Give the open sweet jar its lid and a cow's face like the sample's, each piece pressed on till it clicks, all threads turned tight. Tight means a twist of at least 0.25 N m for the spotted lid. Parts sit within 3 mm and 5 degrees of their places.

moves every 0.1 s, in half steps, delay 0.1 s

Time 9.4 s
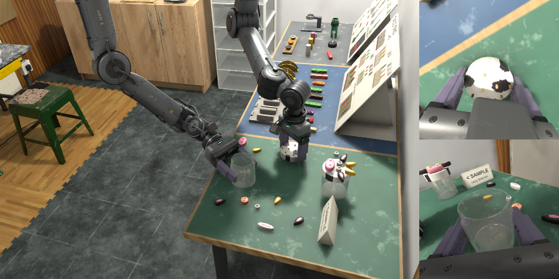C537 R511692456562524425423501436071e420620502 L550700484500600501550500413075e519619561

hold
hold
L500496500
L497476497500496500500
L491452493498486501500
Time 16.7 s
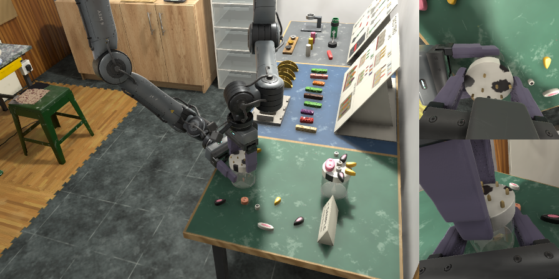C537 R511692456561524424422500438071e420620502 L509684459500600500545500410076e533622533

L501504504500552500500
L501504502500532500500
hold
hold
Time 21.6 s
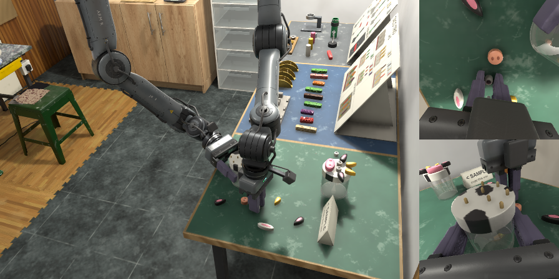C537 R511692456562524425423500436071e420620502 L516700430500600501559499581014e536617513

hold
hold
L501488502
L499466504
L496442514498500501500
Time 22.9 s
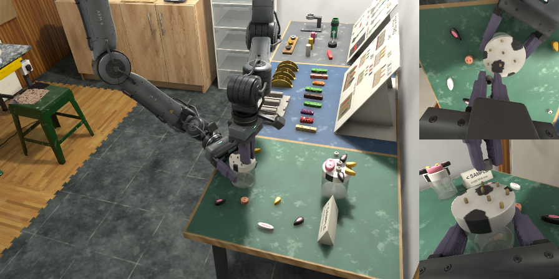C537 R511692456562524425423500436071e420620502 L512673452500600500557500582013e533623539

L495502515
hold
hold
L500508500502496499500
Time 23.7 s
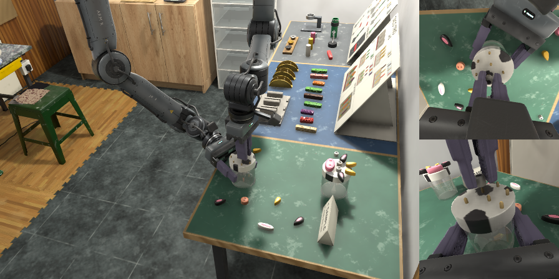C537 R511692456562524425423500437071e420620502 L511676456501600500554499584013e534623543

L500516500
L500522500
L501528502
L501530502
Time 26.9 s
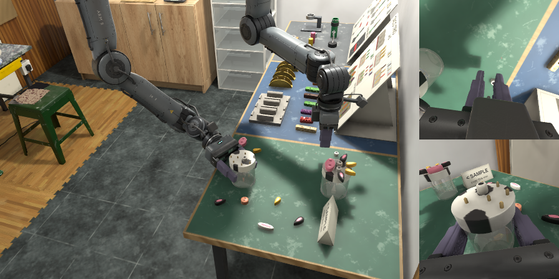C537 R511692456562524425423500436071e420620502 L575687477499600500517500598019e531622554

L528508507
hold
hold
hold
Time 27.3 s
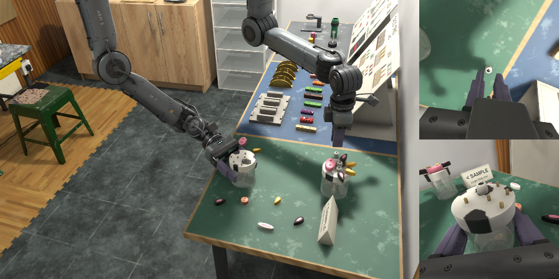C537 R511692456562524425423500436071e420620502 L582689479500600500513500599019e532623552

L502516499500500500511
L506532498
L506536498
L504534499e509500501
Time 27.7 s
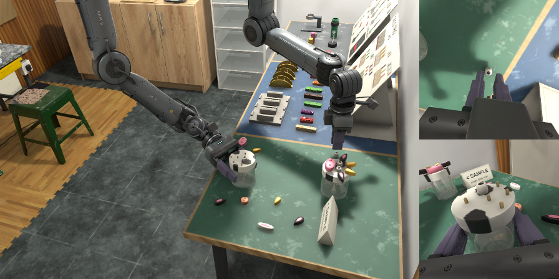C537 R511692456562524425423500436071e420620502 L583693479500600500513500599022e534623553

L501532502
L500526500
L500514500
L500504500
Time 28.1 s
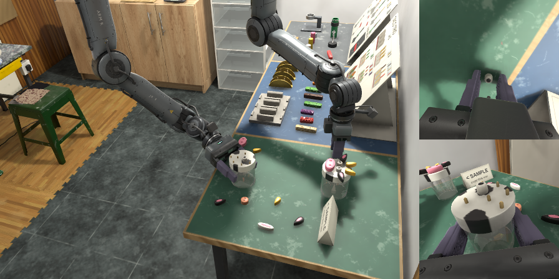C537 R511692456562524425423500436071e420620502 L583700479500600500513500599030e536623552

hold
hold
L500500500500500500470
hold
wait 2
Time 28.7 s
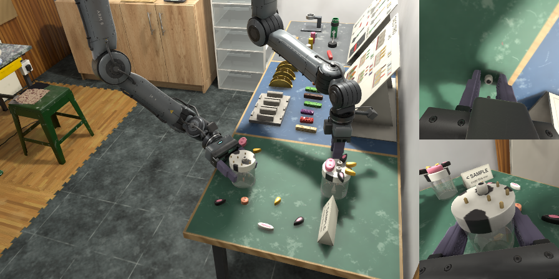C537 R511692456562524425423500436071e420620502 L583700479500600500513500599030e537623552

hold
hold
L493488498
L479470495500502500500
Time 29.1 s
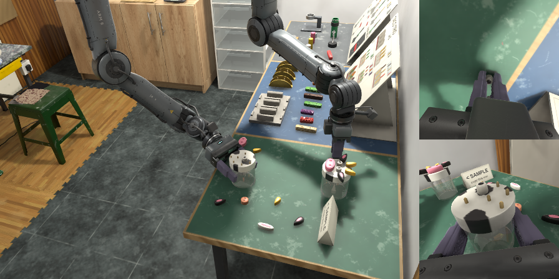C537 R511692456562524425423500436071e420620502 L583700479500600500513500599012e537623552

L454460489500508500500
L426458482500514500500
L407456476500516500500
L400456474500516500500
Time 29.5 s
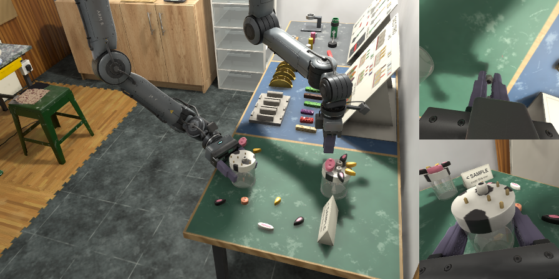C537 R511692456562524425423500436071e420620502 L573692476500600500519500598012e533622556

L400458474500516500500
L398456474501516502500
L398456474501518502500
L397456473501518502500
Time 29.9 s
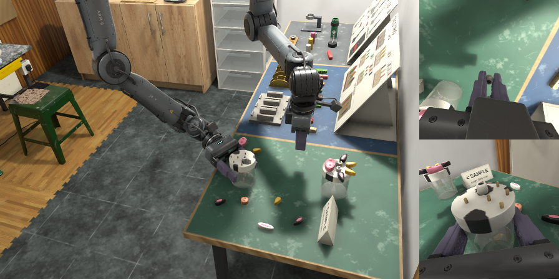C537 R511692456562524425423500437071e420620502 L550682471501600500531500595012e533622559

L397462473501516502500
L395468473500516500500
L396480475500518500500
L397496473501518502500
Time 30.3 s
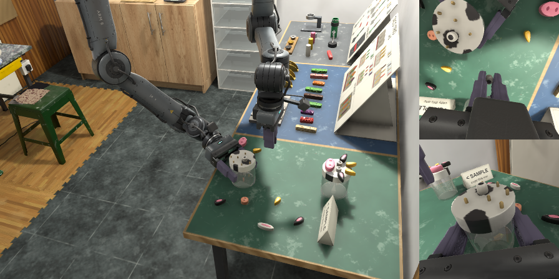C537 R511692456562524425423500437071e420620502 L527674465501600500543500590012e535622554

L411504476501514502500
L435506483500510500500
L461506490
hold
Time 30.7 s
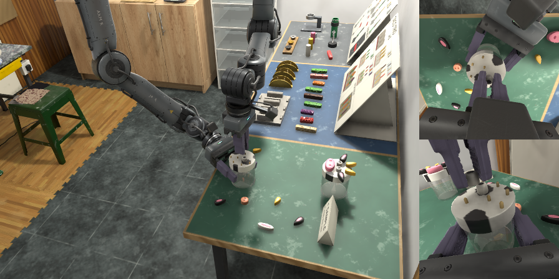C537 R511692456562524425423500437071e420620502 L508674460501600500553499585012e534623545

L498500501
hold
hold
L500506500501502502500
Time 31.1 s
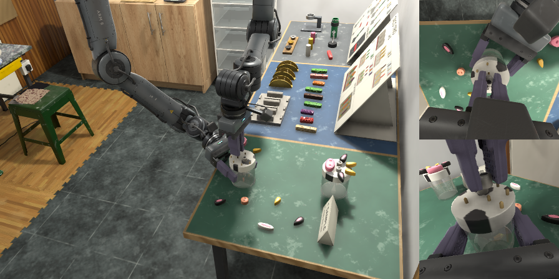C537 R511692456562524425423500436071e420620502 L506674459501600500553499585013e534623544

L500512500
L500516500
L502516499
L500514500
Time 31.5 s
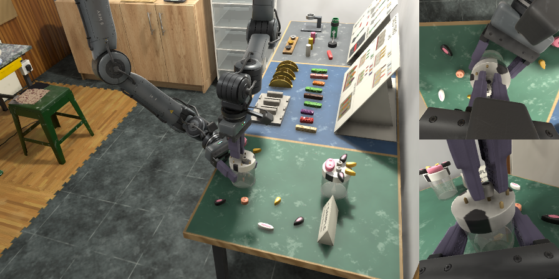C537 R511692456562524425423500436071e420620502 L506677459500600501554500584012e534623544

L500516500
L500520500
L500528500
L500530500
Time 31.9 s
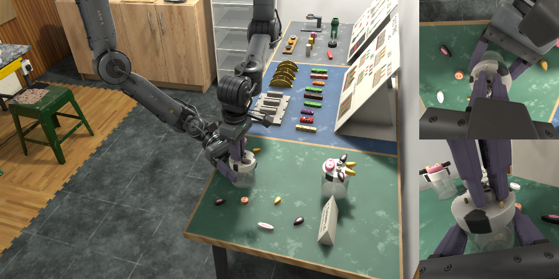C537 R511692456562524425423500437071e420620502 L506679459500600501554499584012e534623544

L500526500498500501500
L500510500
L500496500
L500492500
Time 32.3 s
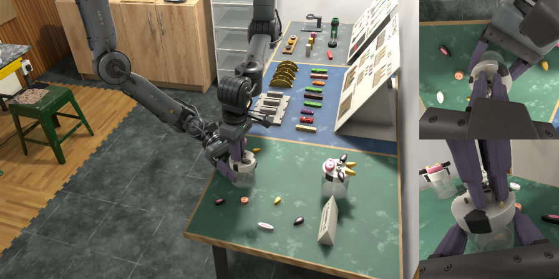C537 R511692456562524425423500437071e420620502 L506679459500600500554500584013e535623544

hold
hold
hold
L498496501500500500510
L498496501500500500507
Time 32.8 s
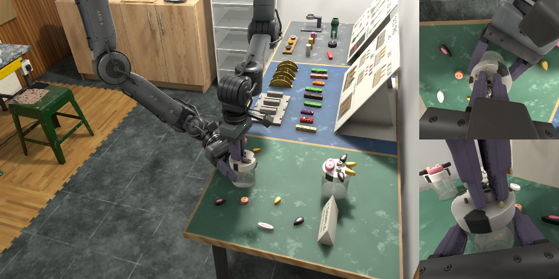C537 R511691456562524425423500437071e420620502 L506678459500600500554500584013e535623544

hold
hold
hold
hold
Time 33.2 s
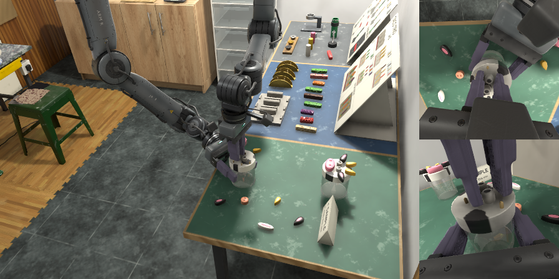C537 R511692456562524425423500436071e420620502 L506678459500600500554500584020e535623544

L507494495500494500500
L514482486500482500500
L527478469500462500500
L542482451500440500500
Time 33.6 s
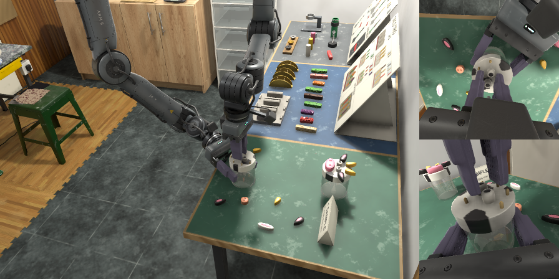C537 R511692456562524425423500436071e420620502 L508675457500600500545500589020e534623544

L553490439500426500500
L555500438500420500500
L550514444500418500500
L546532450500418500500
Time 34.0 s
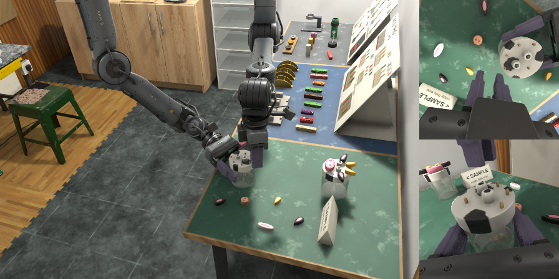C537 R511692456562524425423500437071e420620502 L519674444500600500489500599020e534623535

L539548454500422500500
L533558461499426498500
L525554470499438498500
L519540481500454500500
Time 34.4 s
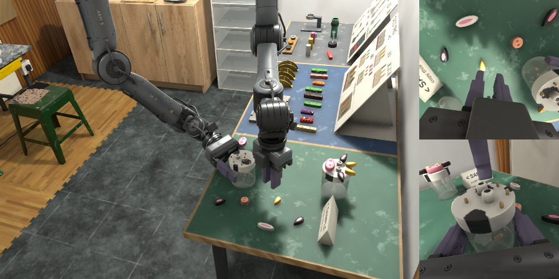C537 R511692456562524425423500437071e420620502 L528685435500600500435500576020e535621525

L511524490500474500500
L503508497499490498500
hold
L500500500
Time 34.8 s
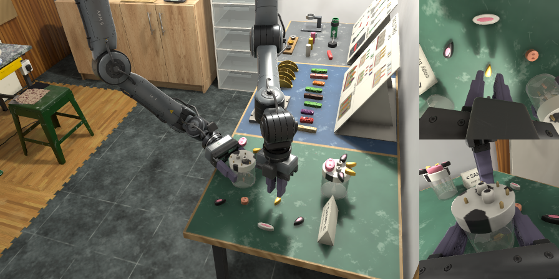C537 R511692456562524425423500436071e420620502 L530689433500600500423500563020e534620521

hold
L501508502500502500509
L504522505e487500500
L505534509501502502500e487500500
L503536508e494500500
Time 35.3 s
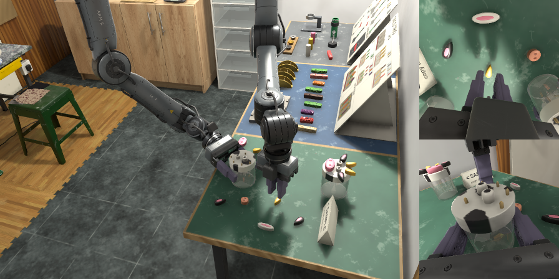C537 R511692456562524425423500437071e420620502 L530692433500600500423500564020e533620521

L506534504500502500500e496498499
L501530502
L500520500
hold
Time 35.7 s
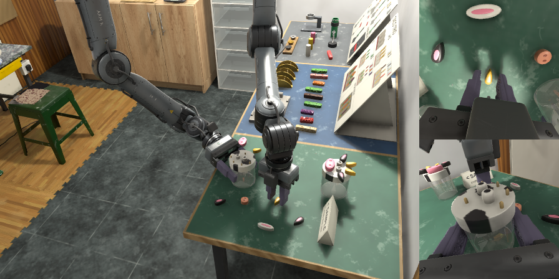C537 R511692456562524425423500437071e420620502 L531700434499600501424499565029e532620521

hold
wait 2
L500500500500500500472
hold
hold
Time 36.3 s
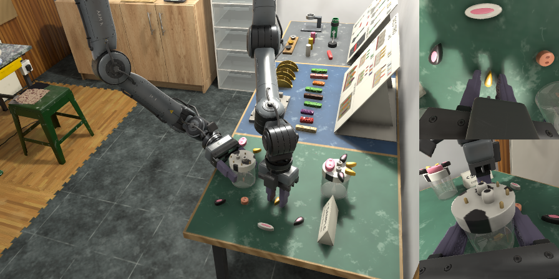C537 R511692456562524425423500436071e420620502 L531700434499600500424499565029e532620520

hold
hold
hold
L496490501500498500500
L491470505499494498500
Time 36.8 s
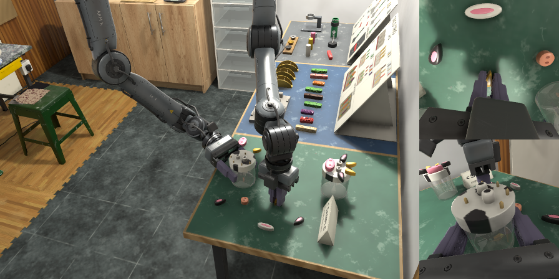C537 R511692456562524425423500436071e420620502 L531700434499600500424499565012e532620520

L481450513499486498500
L464436525500478500500
L452428534500470500500
L447426536500464500500
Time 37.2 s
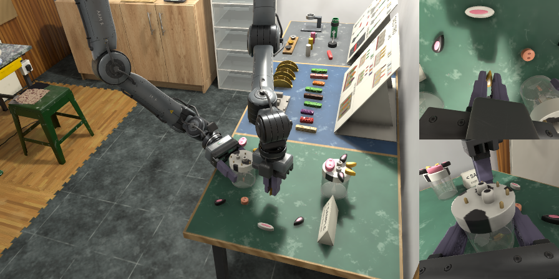C537 R511692456562524425423500436071e420620502 L526690437500600499418500557012e532621526

L444430539501464502500
L442442539503466501500
L447464536502470499500
L459490527502478499500
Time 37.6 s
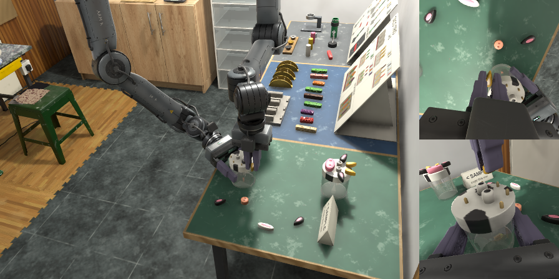C537 R511692456562524425423500436071e420620502 L514675446500600499406500533012e538622531

L474506517501488502500
L490506508
L499502503500498500500
hold
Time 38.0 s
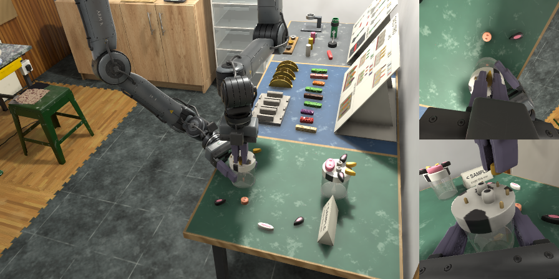C537 R511692456562524425423500436071e420620502 L507674450500600500403500522012e539622532

hold
L502506499500502500500
L502512499
L500516500500502500500
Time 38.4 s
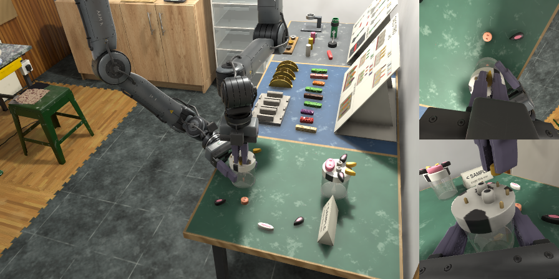C537 R511692456562524425423500436071e420620502 L508675450500600500402500522012e538622532

L499514498
L500514500
L500518500
L500522500
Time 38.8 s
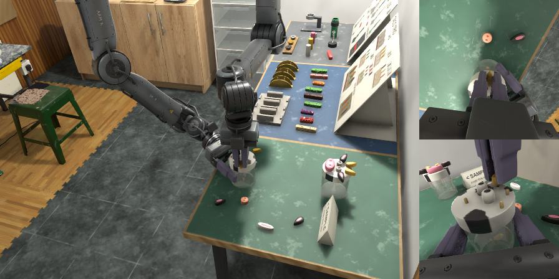C537 R511692456562524425423500436071e420620502 L508678450500600500403500523012e537622533

L501528502
L501530502
L501524504
L501510504
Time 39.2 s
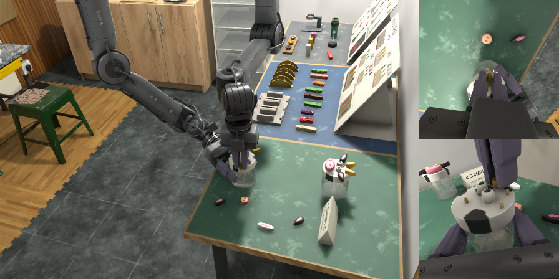C537 R511692456562525425423501437071e419620502 L508679449500600500403500523012e535622532

L501496504
L501492504
hold
hold
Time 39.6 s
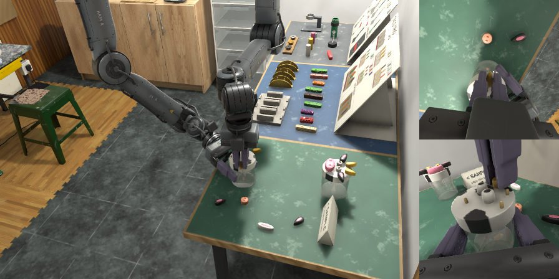C537 R511692457562524425423500436071e420620502 L508679450500600499403500523012e536623533

hold
L500496500502500499510
L500496500502500499505
hold
hold
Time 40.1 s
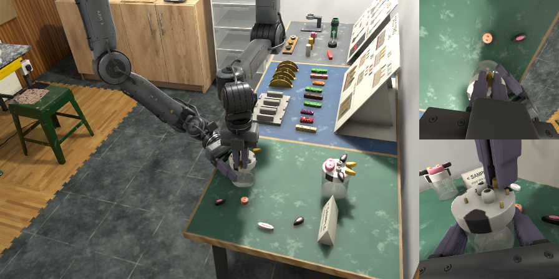C537 R511691456562524425423500436071e420620502 L508678450500600499403500523012e537622533

hold
hold
L505494507500492500500
L509482520500478500500
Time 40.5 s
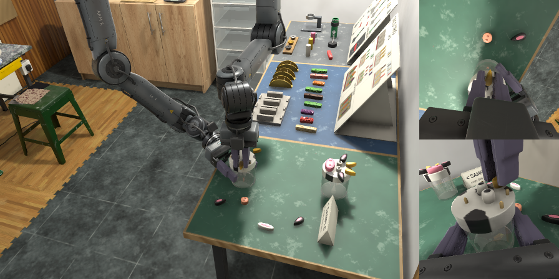C537 R511692456562524425423500436071e420620502 L508678450500600500403500523017e537622533

L518478538500458500500
L527484558500434500500
L531492572500418500500e561496534
L531496576500412500500e564492533
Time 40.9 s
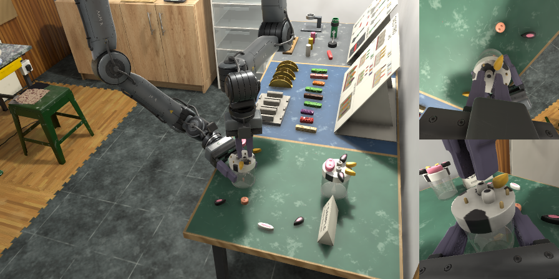C537 R511692456562524425423500436071e420620502 L512674458500600499400500490017e545623537

L530502572503412501500e557492535
L531512570503412501500
L529524564500412500500e517494554
L525536559500412500500e484498569
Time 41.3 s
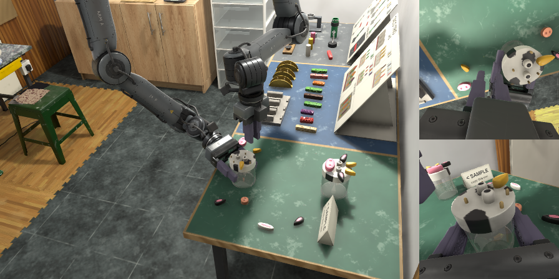C537 R511692456562524425423500436071e420620502 L519674474500600500429500430017e557621546

L521546554500412500500e448500582
L518554547500416500500e413500584
L516550539500430500500e396494566
L512538530502452499500e409492543
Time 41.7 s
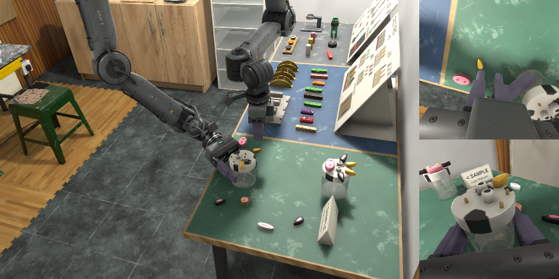C537 R511692456562524425423501436071e420620502 L524684486499600500489500401017e546621563

L508522516501472497500e438492522
L504508505499488498500e473496507
L502502499
hold
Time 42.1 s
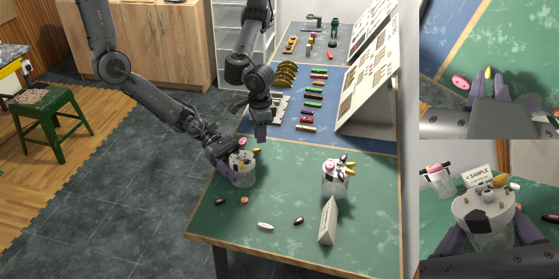C537 R511692456562524425423500437071e420620502 L525689491500600500514500401017e531619570

hold
L496514499500502500511
L491530499
L487536500500502500500
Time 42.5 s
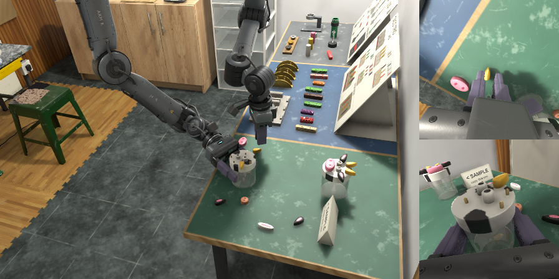C537 R511692456562524425423500436071e420620502 L525692491500600500514500401017e529619570

L491536499
L497532499e470494500
L500526500e484496502
L501514502
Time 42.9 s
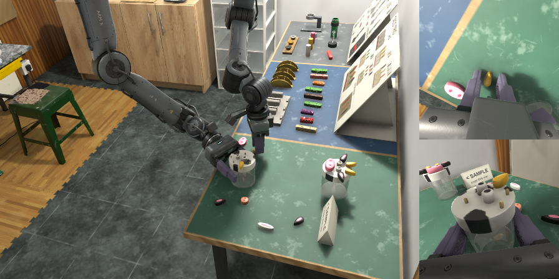C537 R511692456562524425423500437071e420620502 L524699491500600500513500401028e518617570

hold
hold
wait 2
L502500499500502500472
hold
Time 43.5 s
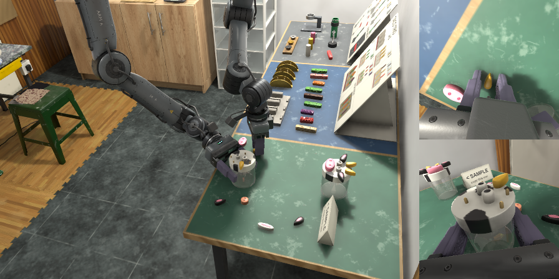C537 R511692456562524425423500436071e420620502 L523700491500600500513500401028e517617570

hold
hold
hold
hold
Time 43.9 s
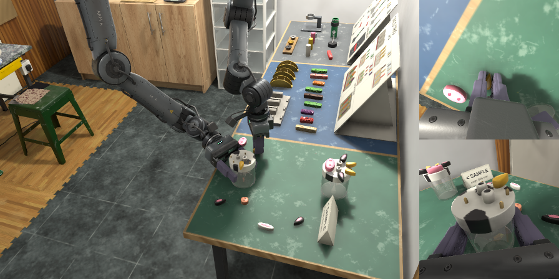C537 R511692456562524425423500436071e420620502 L524700491500600500512500401012e517617570

L499496498
L499476496500512500500
L495454493500528500500
L494438489500554500500
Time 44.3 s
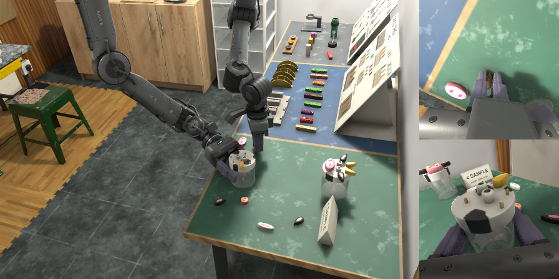C537 R511692456562524425423500436071e420620502 L523697490500600500505500400012e520617570

L491432486500576500500
L490432484500584500500
L486436479503588501500
L482444472503590501500
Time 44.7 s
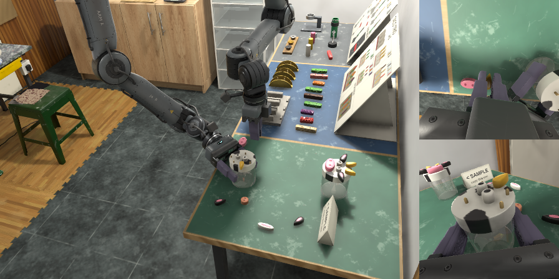C537 R511692456562524425423500437071e420620502 L521682487501600499450500413012e549620566

L477456466501590502500
L472468457501590502500
L468478450500588500500
L466490444500588500500
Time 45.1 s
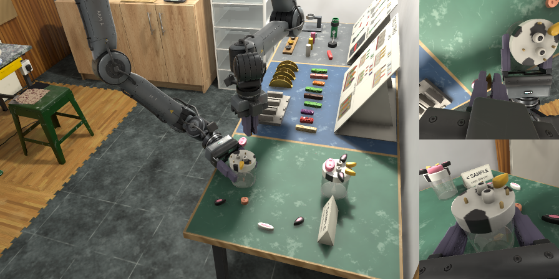C537 R511692456562524425423500436071e420620502 L516673479500600500406500466012e555620557

L464500440500588500500
L461504437500588500500
L460504435500588500500
L461504437498584501500
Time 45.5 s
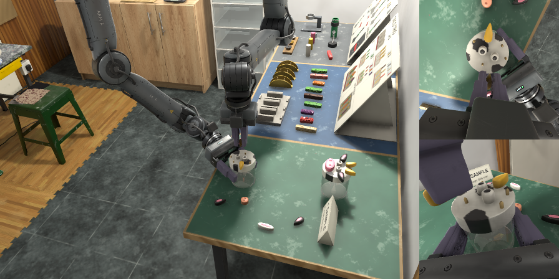C537 R511692456562524425423500437071e420620502 L508673465501600501406500533012e546623547

L466504444499578503500
L475504458500560500500
L482502472500538500500
L491500486500520500500
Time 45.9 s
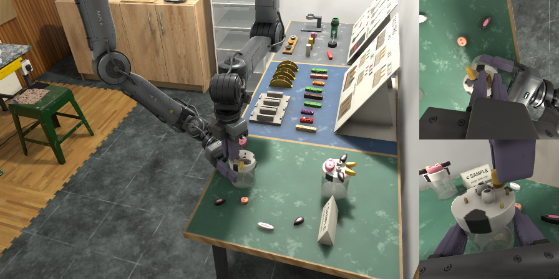C537 R511692456562524425423500437071e420620502 L501674454501600500435500576012e537623538

hold
hold
hold
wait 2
L500506500
